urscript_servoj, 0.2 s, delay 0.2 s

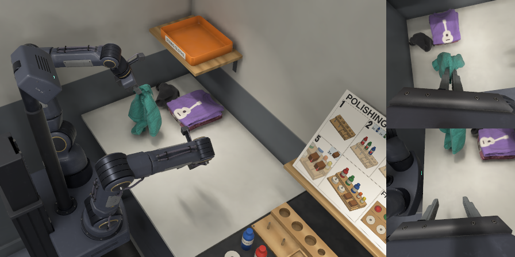R joints 8 4 2 100 15 78 -99, 385 -196 200, 0 57 -82, 100 0 0, 60. L joints -28 -2 9 98 -31 77 23, 390 136 301, 42 0 -91, -24 -96 -11, 6. Torso joints 400. Base. Camera -161 -1042 1404, 40 57 -72, 83 -55 3
servoj([0.1452, 0.0683, 0.0421, 1.7505, 0.2589, 1.3557, -1.7364]) # right
rq_move(117) # right
servoj([-0.4894, -0.0417, 0.1639, 1.7052, -0.5344, 1.3433, 0.3960]) # left
rq_move(241) # left
set_torso([0.400])
set_base([0.000, 0.000, 0.0000])

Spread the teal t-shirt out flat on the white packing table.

servoj([0.1478, 0.0685, 0.0400, 1.7500, 0.2601, 1.3574, -1.7412]) # right
servoj([-0.4917, -0.0391, 0.1668, 1.7040, -0.5370, 1.3449, 0.4012]) # left
rq_move(238) # left
set_base([0.000, -0.050, 0.0000])
